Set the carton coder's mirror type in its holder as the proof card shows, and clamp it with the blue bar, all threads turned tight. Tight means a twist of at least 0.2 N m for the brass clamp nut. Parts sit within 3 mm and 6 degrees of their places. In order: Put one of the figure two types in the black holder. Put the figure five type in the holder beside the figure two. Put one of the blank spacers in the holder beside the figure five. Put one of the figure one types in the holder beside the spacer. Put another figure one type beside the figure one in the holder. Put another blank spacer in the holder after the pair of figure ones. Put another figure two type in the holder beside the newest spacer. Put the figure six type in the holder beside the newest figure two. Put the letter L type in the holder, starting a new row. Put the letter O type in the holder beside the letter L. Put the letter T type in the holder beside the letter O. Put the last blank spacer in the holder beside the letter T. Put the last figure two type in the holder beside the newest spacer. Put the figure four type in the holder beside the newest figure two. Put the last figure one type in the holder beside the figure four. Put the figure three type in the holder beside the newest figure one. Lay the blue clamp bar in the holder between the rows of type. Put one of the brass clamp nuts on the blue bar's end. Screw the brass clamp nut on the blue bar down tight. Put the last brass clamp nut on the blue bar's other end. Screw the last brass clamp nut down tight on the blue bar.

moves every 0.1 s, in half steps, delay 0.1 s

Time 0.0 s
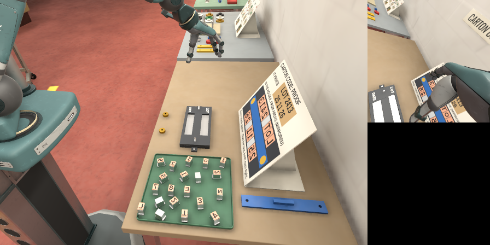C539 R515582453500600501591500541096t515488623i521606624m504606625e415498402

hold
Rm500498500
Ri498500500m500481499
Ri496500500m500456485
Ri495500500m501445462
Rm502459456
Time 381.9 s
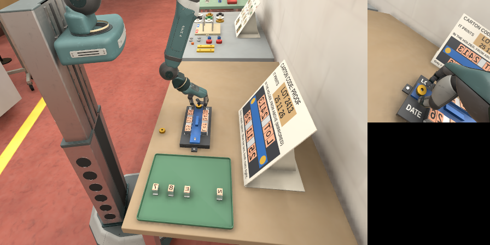C539 R512651475503598519599500485020t515523625i515571626m506543574e503515468

R497468503498496499500
R489468494496496499500
R464470475490492499500
R437476456482488498500
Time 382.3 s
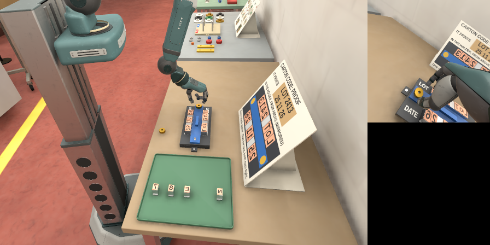C539 R510644475503599517599499488023t515520625i515573626m506543574e502508468

R416492441475484498500
R406510433471484499500
R403526430470486501500
R405536431470490501500
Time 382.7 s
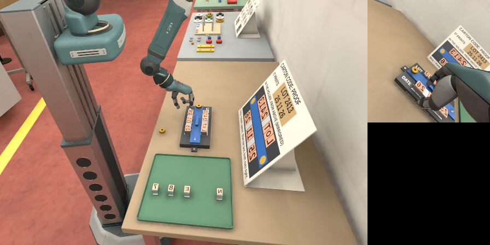C539 R493643462503600499600497499023t515520625i515573626m506543574e503511460

R408538434472494501500
R417536439473498504500
R436528451480500504500
R456520467486502504500
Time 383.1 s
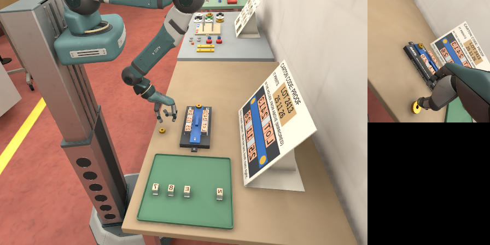C539 R475651449502598480600499503023t515520625i515573626m506543574e504531443

R477512482493502502500
R490506492
R497502497
R499500497
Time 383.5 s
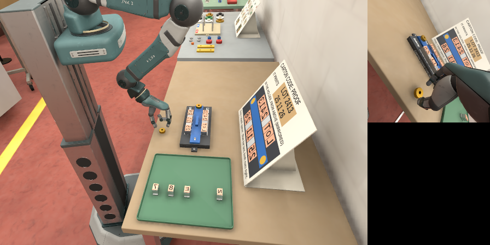C539 R470653445500597476600500502023t515520625i515573626m506543574e501538436

R501500498500500500500
hold
R500500500
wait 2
R500508500
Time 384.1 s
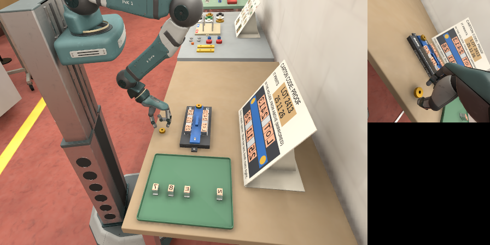C539 R470653445500597475600500502023t515520625i515573626m506543574e501538435

R500518500
R500524500
R501524498
R500518500
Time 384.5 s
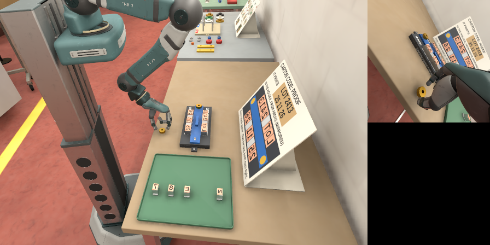C539 R470657445500597475600500502023t515520625i515573626m506543574e501541435

R500510500
R500504500
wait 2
Rt500506500i500494500
hold
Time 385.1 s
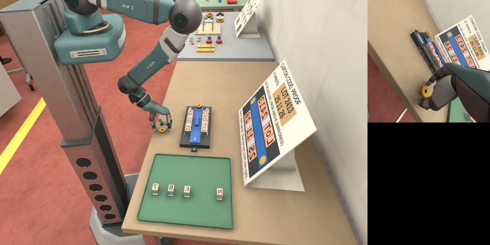C539 R470659445500597475600500502023t515520625i515573626m506543574e501543435

Rt500506500i500494500
Rt500505500i500494500
Rt500505500i500494500
Rt499500500i500498500
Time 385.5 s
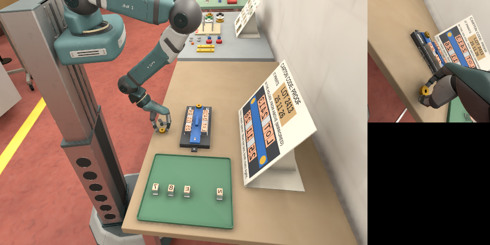C539 R470659445500597475600500502014t516527625i516567626m506543574e501543435

Rt500504498i500495498m500500499
Rt500505498i500494498m500500497
Rt501508498i501493498
Rm500500497
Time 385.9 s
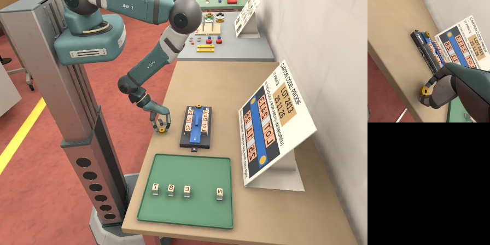C539 R470659445500597475600500502012t515527624i515565625m506544573e501543435

Rt500507499m500500497
Rt500506499m500500497
hold
R500496500m500500497
R500486500
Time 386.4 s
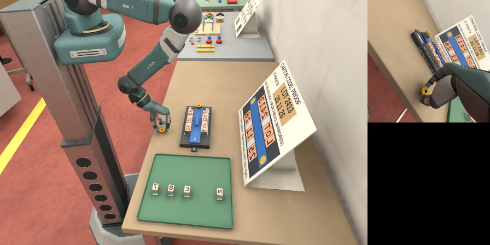C539 R470659445500597475600500502012t515528624i516565626m506544569e501543435

R505470497
R513454492500502500500
R534454480500504500500
R563466462500508500500
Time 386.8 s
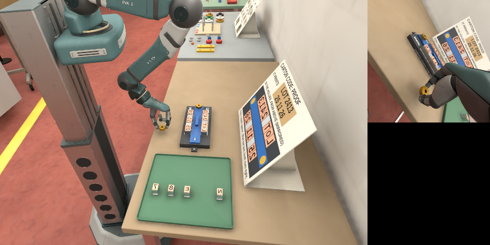C539 R471653444500597475600500502012t515528624i516565626m506544566e501537435

R589476447500510500500
R602480439500510500500
R602482439500508500500
R595482443500506500500
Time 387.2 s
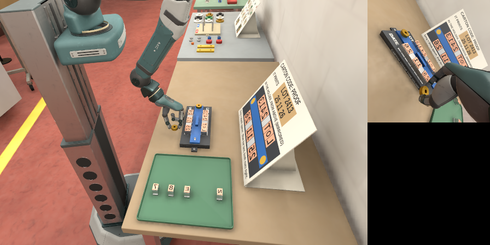C539 R488647435499597476600500495012t515528624i516565626m506544566e499518430

R576492454500504500500
R552506469
R528514484500502500500
R510514495
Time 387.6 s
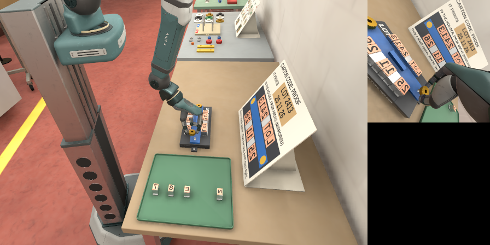C539 R504646425498597476600500492012t515528624i516565626m506544566e496508428

R501510498
hold
hold
hold
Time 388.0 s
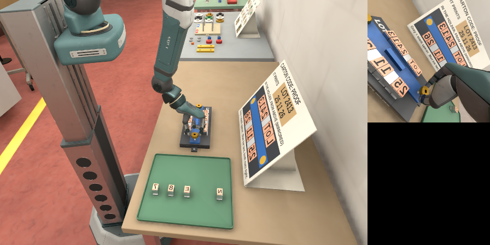C539 R505648424498597476600500491012t515528624i516565626m506544566e496510428

R499500502
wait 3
R502506501
R502512501
R502514501
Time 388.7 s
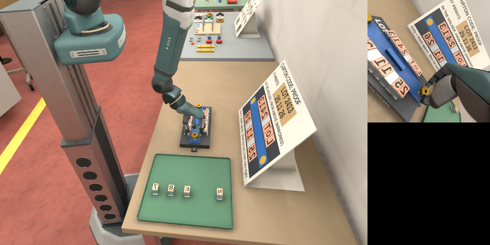C539 R505649424498597476600500492012t515528624i516565626m506544566e497511428

R500510500
hold
R500502500503502499500
R501502498511516497500
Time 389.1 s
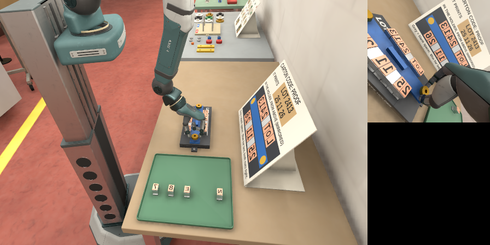C539 R505651424498597476600500491012t515528624i516565625m506544566e497513428

R501502496522530497500
R500500494527538494500
R500500494528542492500
R498502493527542490500t503507499i500494499
